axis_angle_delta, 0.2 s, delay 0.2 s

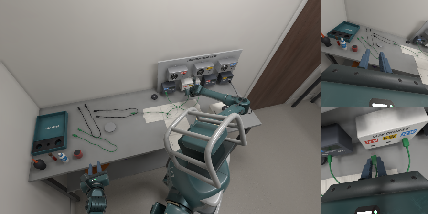R 265 -688 81, 41 -49 -77, -76 -65 1, 15. L 476 148 273, 64 -67 -38, -72 -70 1, 27. Base. Camera 88 312 1139, 23 -57 -79, -91 -42 3

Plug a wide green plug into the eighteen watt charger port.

right position: 1.0 -1.3 -0.8; gripper: 0.0
base: 0.0 0.0 0.0
